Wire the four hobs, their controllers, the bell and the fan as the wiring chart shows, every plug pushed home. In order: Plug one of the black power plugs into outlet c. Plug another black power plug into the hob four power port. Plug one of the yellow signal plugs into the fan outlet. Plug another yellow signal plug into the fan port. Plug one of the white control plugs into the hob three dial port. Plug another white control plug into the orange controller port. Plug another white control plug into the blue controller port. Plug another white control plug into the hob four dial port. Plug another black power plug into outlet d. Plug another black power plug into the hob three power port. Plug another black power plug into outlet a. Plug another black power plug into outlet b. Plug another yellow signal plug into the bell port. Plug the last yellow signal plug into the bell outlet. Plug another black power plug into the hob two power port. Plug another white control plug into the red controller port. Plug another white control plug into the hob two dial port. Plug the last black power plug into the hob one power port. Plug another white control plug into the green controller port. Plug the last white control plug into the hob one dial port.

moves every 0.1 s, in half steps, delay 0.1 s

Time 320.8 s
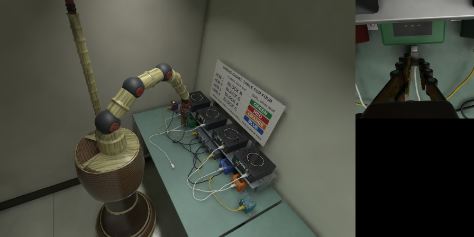C541 R529781554503600501544500410015e482630502

hold
hold
R504496498502498498500
R508496501504496498500
R516496505
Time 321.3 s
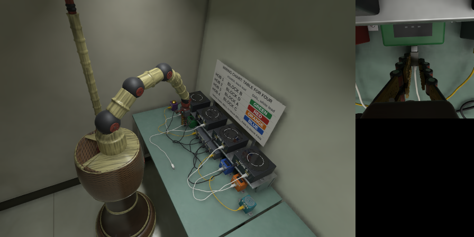C541 R529781555504600503546500411015e482630501

R521496507
R514496505
hold
R504496500500500498500
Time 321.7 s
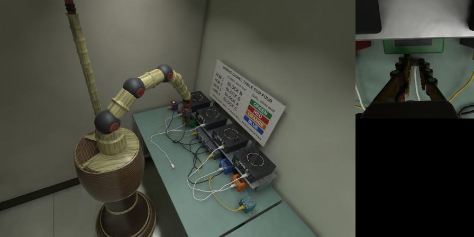C541 R532781556504600503546501411015e484632501

hold
R504496500
R512496505
R521496509
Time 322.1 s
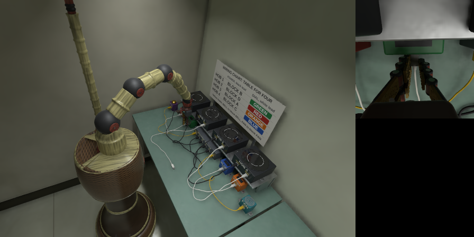C541 R532781556504600503546501411015e484632501

R521496509
hold
hold
R502496500
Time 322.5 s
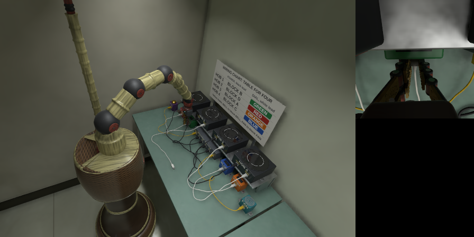C541 R533781557503600502546500411015e485634502

R496496496
R494496494
hold
hold
